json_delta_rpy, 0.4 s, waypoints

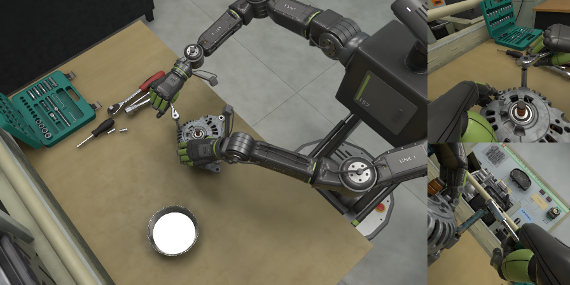R 549 -474 862, 68 4 -73, 68 33 66, 0, tips 25 61 112, 20 42 62, 5 40 64, -9 38 59, -20 32 53. L 517 -301 859, -27 -39 -88, -84 54 2, 96, tips 23 9 123, 23 -108 123, 2 -100 125, -13 -102 121, -28 -104 102. Camera 855 181 1968, -30 -37 -88, -76 65 -1

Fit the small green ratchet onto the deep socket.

{"right": {"position": {"x": 1.5, "y": -6.1, "z": 14.8}, "rotation": {"roll": -10.5, "pitch": -2.7, "yaw": 0.3}, "thumb": {"thumb_x": -1.0, "thumb_y": 14.1, "thumb_z": -9.5}, "index": {"index_x": 0.0, "index_y": -2.8, "index_z": 0.7}, "middle": {"middle_x": 0.0, "middle_y": -0.1, "middle_z": -0.1}, "ring": {"ring_x": 0.0, "ring_y": -0.1, "ring_z": 0.0}, "little": {"little_x": 0.8, "little_y": -0.4, "little_z": 0.4}}, "left": {"position": {"x": -2.4, "y": -1.5, "z": -6.5}, "rotation": {"roll": -0.1, "pitch": -0.6, "yaw": -0.8}, "grip": 0.86, "thumb": {"thumb_x": -12.2, "thumb_y": -14.8, "thumb_z": 0.6}, "index": {"index_x": -0.5, "index_y": 7.0, "index_z": 2.1}, "middle": {"middle_x": 3.1, "middle_y": 14.7, "middle_z": 0.1}, "ring": {"ring_x": 0.1, "ring_y": 0.0, "ring_z": 0.0}, "little": {"little_x": 0.1, "little_y": 0.0, "little_z": 0.1}}}
